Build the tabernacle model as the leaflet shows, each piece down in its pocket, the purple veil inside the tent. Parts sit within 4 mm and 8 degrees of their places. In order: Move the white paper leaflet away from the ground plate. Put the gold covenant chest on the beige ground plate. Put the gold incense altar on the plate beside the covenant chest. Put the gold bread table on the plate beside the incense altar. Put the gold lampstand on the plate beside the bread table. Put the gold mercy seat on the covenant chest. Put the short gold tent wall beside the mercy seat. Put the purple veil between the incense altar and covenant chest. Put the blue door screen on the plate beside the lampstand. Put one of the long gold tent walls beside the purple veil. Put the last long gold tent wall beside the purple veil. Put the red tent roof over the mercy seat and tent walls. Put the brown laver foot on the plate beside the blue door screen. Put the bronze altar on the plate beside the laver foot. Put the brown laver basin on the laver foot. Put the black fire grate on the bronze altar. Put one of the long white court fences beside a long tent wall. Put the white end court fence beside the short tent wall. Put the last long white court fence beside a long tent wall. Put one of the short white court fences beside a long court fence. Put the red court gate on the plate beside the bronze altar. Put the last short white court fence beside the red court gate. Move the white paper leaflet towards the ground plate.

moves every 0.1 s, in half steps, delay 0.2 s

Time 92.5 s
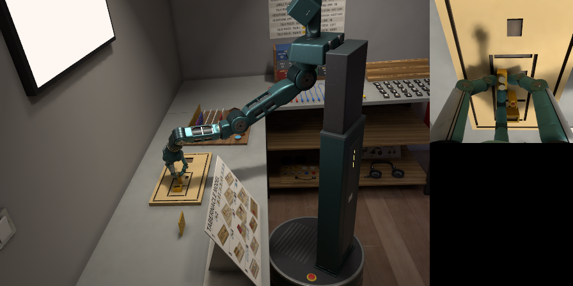C528 R424735611499600503580502440022t500482653i518510652m484509652e502675614

Ri500500501
Rm499501500
Ri499499500m499501501
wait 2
R500484502t500505500i496498500m504498500
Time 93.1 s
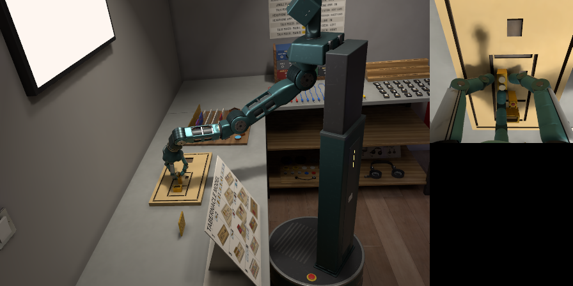C528 R424735611499600503580502440031t500476653i521512653m480512652e502675614

R502468504t500504499i495497498m505497498
R508458515500506498500t500502500i498499500m502499500
R514456531500514498500t500502499i498499499m503498499
R525454557500524498500t500507498i493496497m508495497
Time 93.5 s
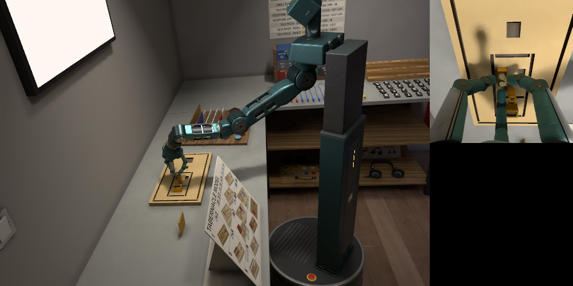C528 R424731612499600503579502439023t500480652i517510652m483510652e503676615

R538458580500532496500t500501500i499499500m502499500
R543466593500536496500t500504499i495497498m505497498
R546472597500536496500t500497501i503502502m496502502
R548478599502534496500
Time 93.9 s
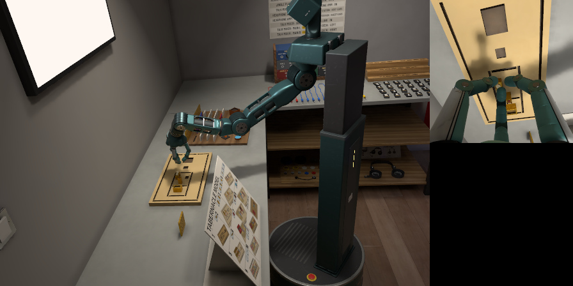C528 R430721625501600502566501425015t500483651i514508651m487507651e504680620

R550480599502534498500
R550484599500534498500
R550484599500534498500
R552486599502534498500
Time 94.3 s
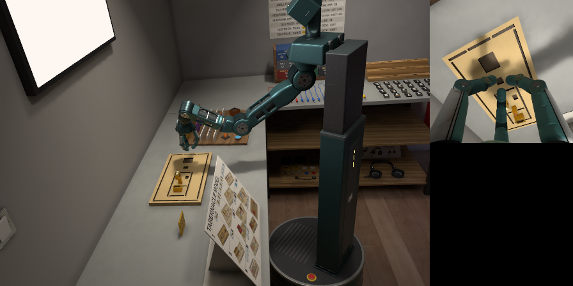C528 R441716646502600502545501411020t500481652i516509652m484509652e507686630

R552486599502534498500
R552490597500534500500
R552490599500534500500
R552492599500534500500
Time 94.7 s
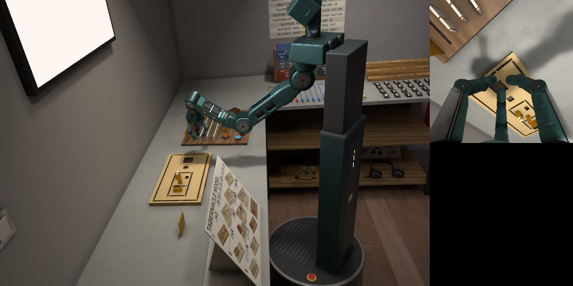C528 R452713667503600501521500402021t500481652i516509652m484509652e510689641

R552494597500532500500
R554498596502532500500
R554502596502534500500
R554506596500534502500
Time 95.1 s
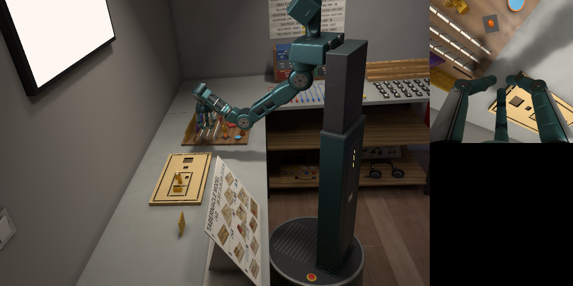C528 R463712689502600500496500400021t500481652i516509652m484509652e513690652

R552510597500534502500
R552518597500536502500
R549524589500534502500
R539530570502526500500
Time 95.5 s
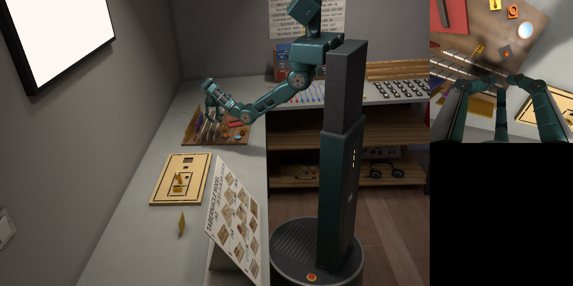C528 R475714710501600499470500405021t500481652i516509652m484509652e518690664

R526532547502518500500
R515526524502510500500
R505518509502504500500
R500510504
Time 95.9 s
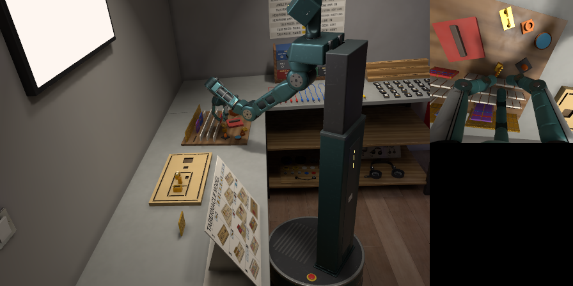C528 R483720723500600499453499412021t500481652i516509652m484509652e522690672

R500504502500500500500
R500502500
hold
hold
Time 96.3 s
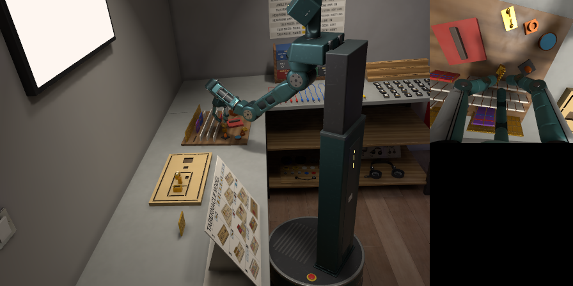C528 R483722724500600500452500412021t500481652i516509652m484509652e523690673

hold
R500506498
R500516498
R500524498
R500526500
R500522500
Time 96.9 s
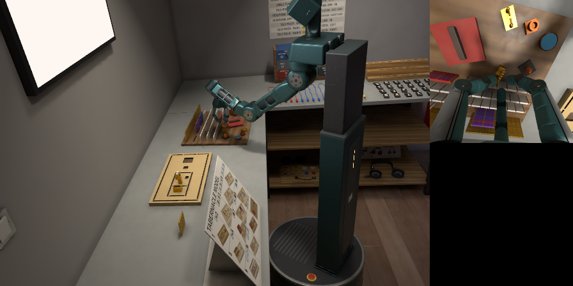C528 R483724724500600500453500412021t500481652i516509652m484509652e523691672

R500516500
R500512500
R502508500
R502504500
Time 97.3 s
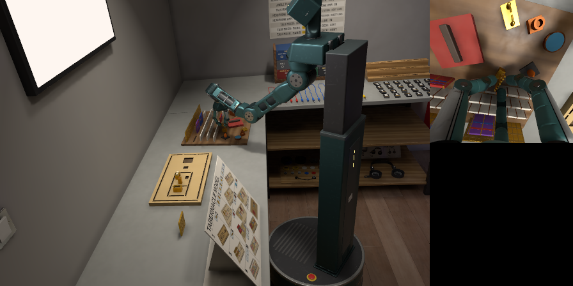C528 R483728724500600500453500412021t500481652i516509652m484509652e524692671

hold
hold
Rt500504500i496498500m504498500
hold
Rt500504500i496498500m505497500
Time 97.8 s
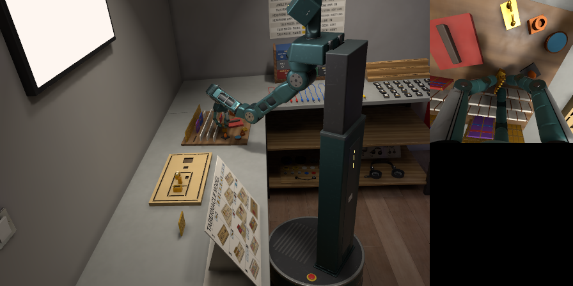C528 R483730724500600500453500412020t500481652i516509652m484509653e525693671

Rt500504500i496498500m505497500
Rt500504500i496498500m505497500
Rt500504500i496498500m505497500
Rt500499500i495497500m501499499
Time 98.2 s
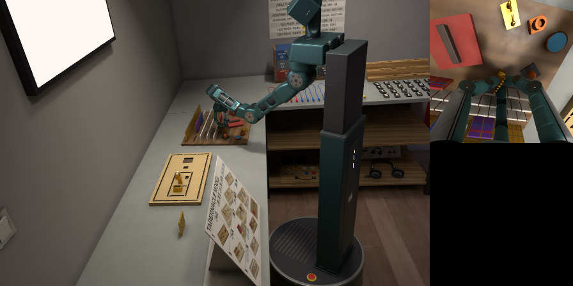C528 R483730724500600500453500412009t500487652i511507653m490506653e525693671

Ri495497500m500500499
Ri494497499
Rt500505498i496498497m505497498
Rt500509497i494496495m510494496
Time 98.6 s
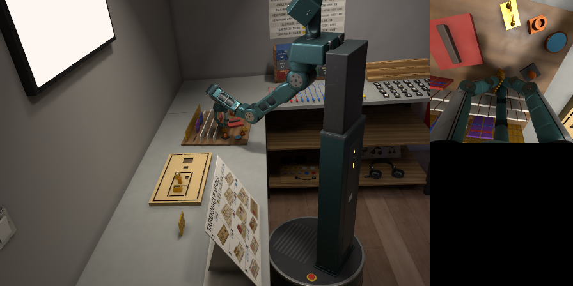C528 R483730724500600500453500412006t500486653i507504653m491505653e525693671

Rt500511495i491495493m513493493
hold
Ri491494494
Rt500509496m510494494
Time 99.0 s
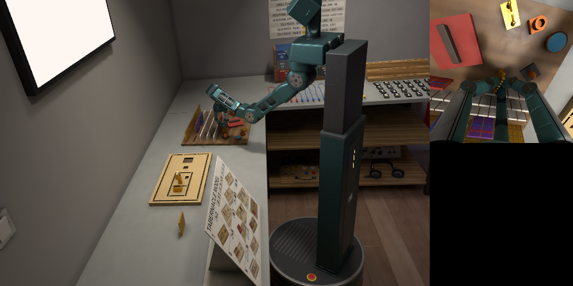C528 R483730724500600500453500412002t500488652i506504652m493504652e525693671

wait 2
R500492500
R500486500
R500482500
R500482500i492494495
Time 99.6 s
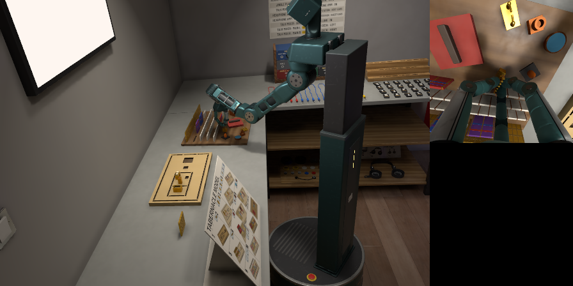C528 R483729724500600500453500412002t500488652i506504652m493504652e525693671

R498484500
R500488500
R500492500i492494495
Ri492494495
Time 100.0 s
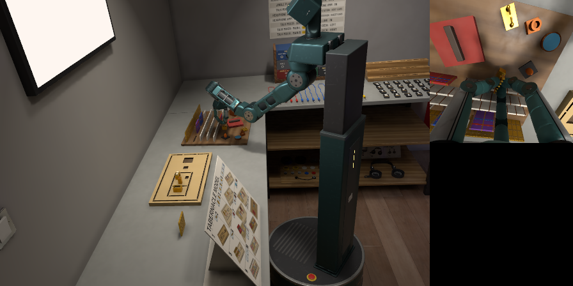C528 R483725724500600500453500412002t500488652i506504652m493504652e524692672

R500500500i492494495m511493493
Ri492494495m511493493
R500500500i493494495m511493493
R500492498i493494495m511493493
R497480494500496500500i493494495m511493493
R492468481500488500500i493494495m511493493
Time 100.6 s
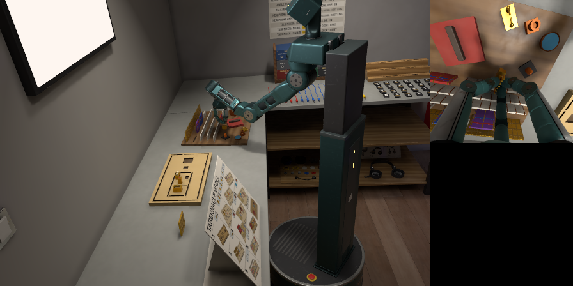C528 R483725724500600500453500412002t500488652i506504652m493504652e524691672

R484462464500478500500i493494495m511493493
R475462439500466500500i493494495m511493493
R466464419500456502500i493493495m511493493
R461472408500452502500i493493495m511493493
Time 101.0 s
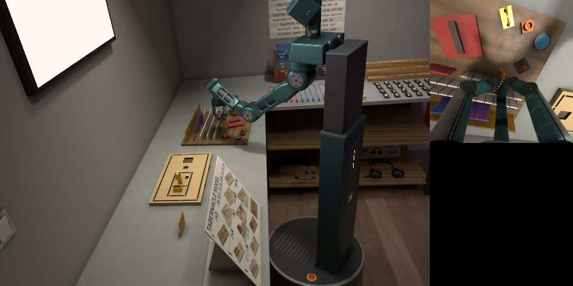C528 R481718720500600500460500408002t500488652i506504652m493504652e522691670

R459480406498452500500i494493495m511493493
R459484406498454500500i494493496m511493493
R461488406498454502500i494493496m511493493
R460492404498454502500i494493496m511493493
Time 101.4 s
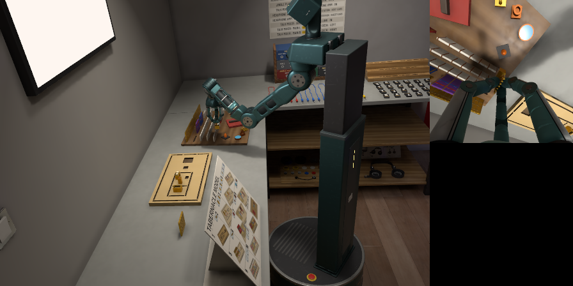C528 R473712701499600500494500400002t500488652i506504652m493504652e520694660

R460494404498456500500t500510495i494493495m511493493
R460496402500456502500i494493495m511493493
R460500404500456502500i494493495
R460502404498454502500i494493496m511493493
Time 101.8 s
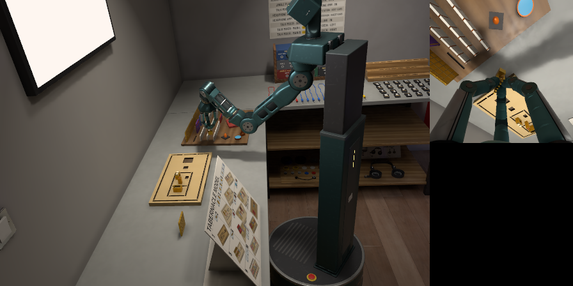C528 R464710680499600499528499404002t500488652i507504652m493504652e517696650

R460504404498454502500i494493496m511493493
R460506404498456502500i494493496m511493493
R462508404498456502500i494493496m511493493
R462510404500456502500i494493495
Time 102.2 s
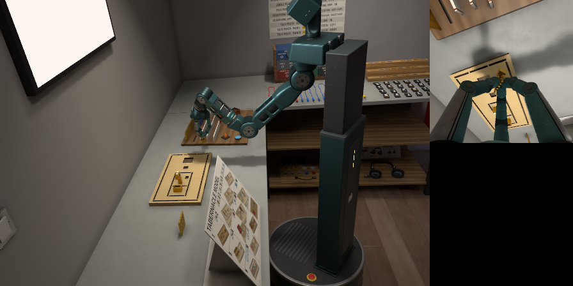C528 R455710659498600499559500419002t500488652i507504652m493504652e516696640

R463514406500456502500i494493495
R463518406498454504500i494493496m511493493
R463522408498454504500i495493496m511493493
R463528408500452504500i495493496m511493493
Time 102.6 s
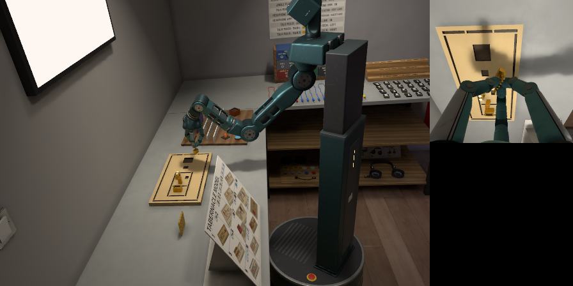C528 R447713638498600498582501443002t500488652i507504652m493504652e515696631

R465534413500454502500i494493496m511493493
R474538433498464502500i494493496m511493493
R483538456498474502500i494493495
R491530479498486502500i494493495
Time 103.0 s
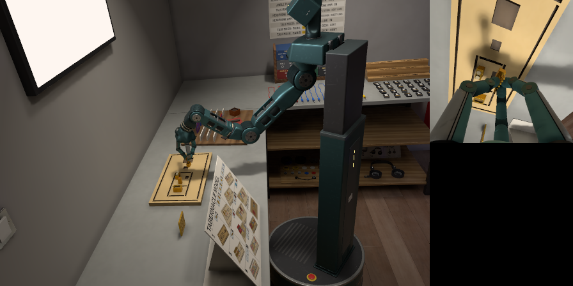C528 R439719618497600498597502475002t500488652i507504652m493504652e514694623

R497518492498494502500i494493495m511493492
R500508498i494493496m511493493
R500504500t501510495i494493496m511493493
Rt501510495i494493496m511493493
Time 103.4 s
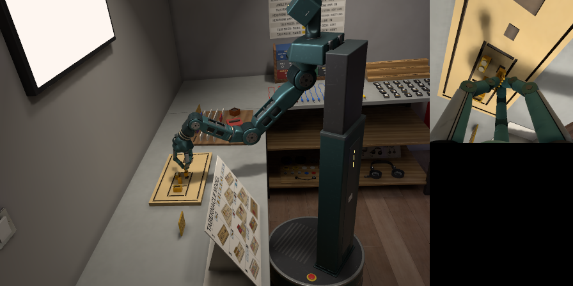C528 R436725611497600497599503488001t500488652i507504652m494504652e515695622

Rt501510495i494493496m511493493
Rt501510495i494493496m511493493
Rt501510495i494493496m511493493
Rt501510495i494493495m511493493
Rt501510495i494493495m511493493
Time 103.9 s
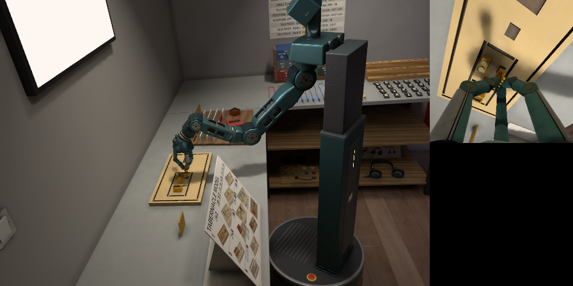C528 R436726611496600496599503488001t500488652i507504652m494504652e515695622

Rt501510495i494493496m511493493
Rt501510495i494493496m511493493
Rt501510495i494493496m511493493
Rt501510495i494493495m511493493
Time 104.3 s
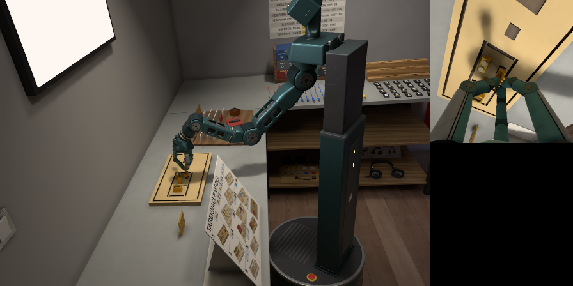C528 R436726611496600496599503488001t500488652i507504652m494504652e515695622

Rt501510495i494493495m510493493
R500504502502500500500t501510495i494493496m510493493
R500508502504498500500t501510495i494493496m510493493
R500510500t501510495i494493496m510493493
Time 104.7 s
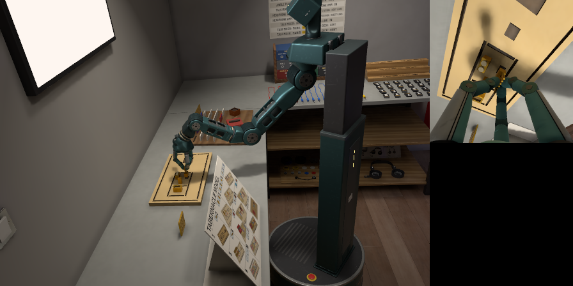C528 R436726611496600497599503488001t500488652i507504652m494504652e515695622

R500510500t501510495i494493495m510493493
R500510500t501510495i494493495m510493493
R500508500t501510495i494493495m510493493
R500508500t501510495i494493496m510493493
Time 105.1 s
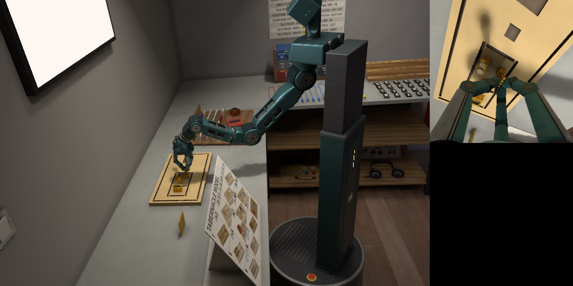C528 R436728612497600498599503489001t500488652i507504652m493504652e516696622

R500510500t501510495i494493496m510493493
R502510500t501510495i494493496m510493493
R502508500t501510495i494493495m510493493
R500506500t501510495i494493495m510493493
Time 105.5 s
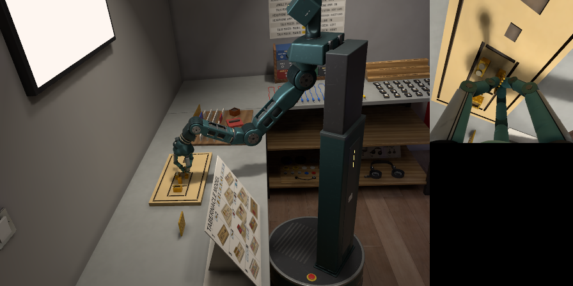C528 R436730612497600498599503488001t500488652i507504652m493504652e516696622

Rt501510495i494493495m510493493
Rt501510495i494493496m510493493
Rt501510495i494493496m510493493
Rt501507496i495495497m508495495
Rt500502499i498498499m503498499
Rt500499500i501500500m499500500
Rt500499500i501501500m499501500
Rt500499500i502501500m498501500
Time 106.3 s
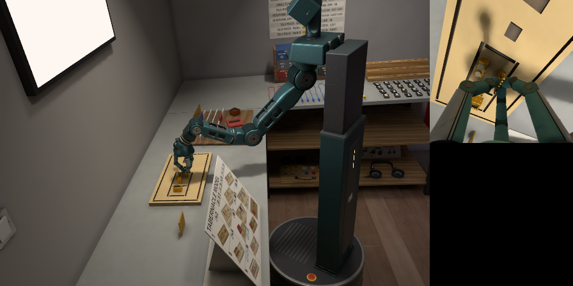C528 R436731612496600498599503488003t500487652i507504652m493504652e517697622

Rt500498500i502501500m498501500
Rt500495500i507504500m493504500
Rt500494500i507504500m493504500
Rt500497500
Rt500501500
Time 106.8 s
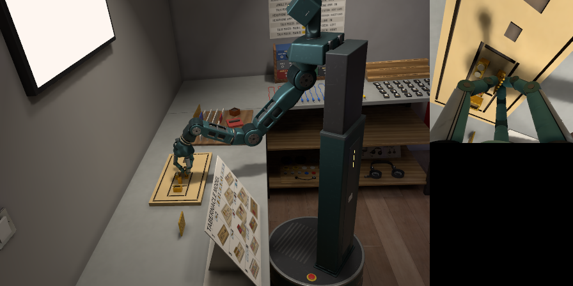C528 R436731612497600498599503488010t500483652i510506652m490506652e517697622

hold
Rt500501500
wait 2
R500492500t500494500i505503501m495503501
R500484500t500490500i509505501m491505501
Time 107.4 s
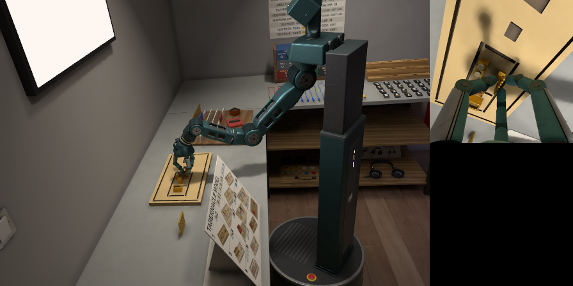C528 R436731612497600498599503488019t500482652i515509652m484509652e517697622

R500480500
R500476500i505503500m495503500
R500470502
R502466504500502500500
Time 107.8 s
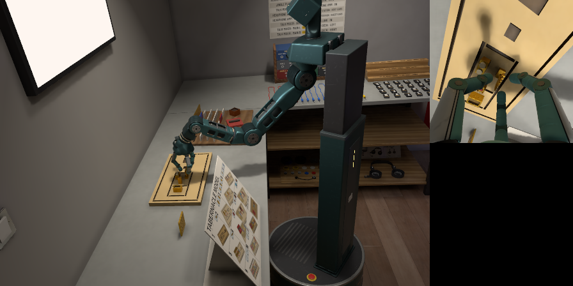C528 R436728612497600498599503488037t500472653i523513653m477513653e516696622

R510462515500506498500
R521460528500510496500
R538464552499518494500
R553470574499526492500
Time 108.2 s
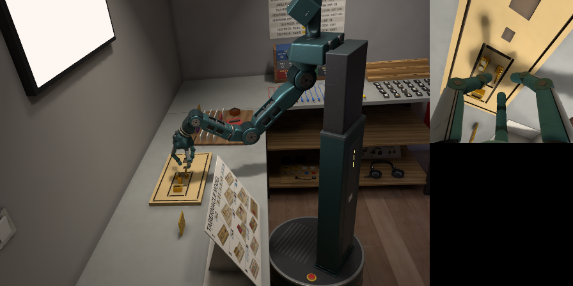C528 R438720614497600498599503485040t500472653i524514653m475514653e514694622

R563478587499530492500
R565484589499530492500
R567490589501532492500
R567494587501532492500
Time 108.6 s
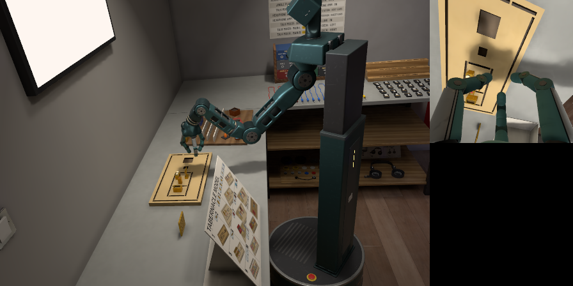C528 R450714629501600497594498467040t500472653i525514653m475514653e516697628

R567498587499532492500
R567498589499532492500
R563496591502534496500
R558496594504534500500
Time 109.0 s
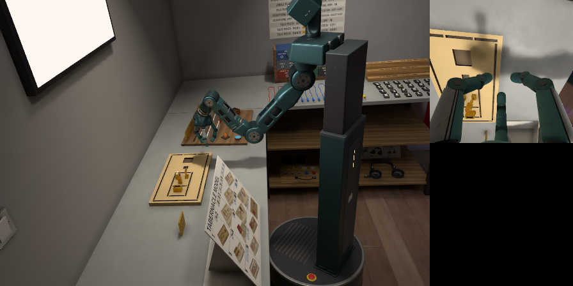C528 R464713648505600496584494446040t500472653i525514653m475514653e521701636

R554496594506532503500
R552496597509532505500
R556496594509532505500
R559496592506532503500
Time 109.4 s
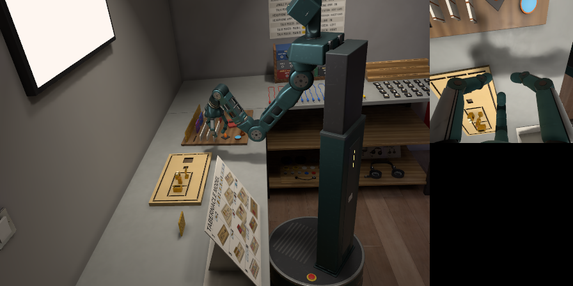C528 R476712668502600497568497427040t500472653i525514653m475514653e526705645

R563496589506532501500
R565496587506530501500
R570498582506530499500
R574500578506532497500
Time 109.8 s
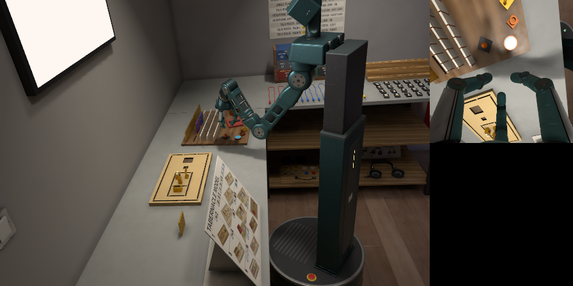C528 R489711688499600502548502412040t500472653i525514653m475514653e532707654

R578500575506532497500
R581500571506532497500
R586502566504532498500
R588502562502532498500
